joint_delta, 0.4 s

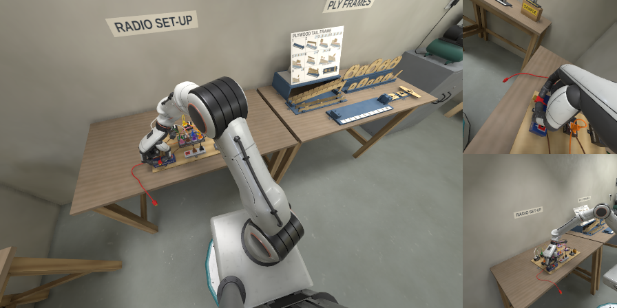R joints -26 35 92 -115 -68 105, 512 382 50, -17 -2 -99, -10 100 0, 2, tips 24 50 154, 26 83 156, 9 64 89, -14 61 79, -31 59 72. Torso joints 508. Base. Camera 13 140 714, 57 -15 -81, -25 -97 0

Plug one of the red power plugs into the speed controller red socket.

R489473508496496507498t501508496i501493497m500500500r500500500l501500500
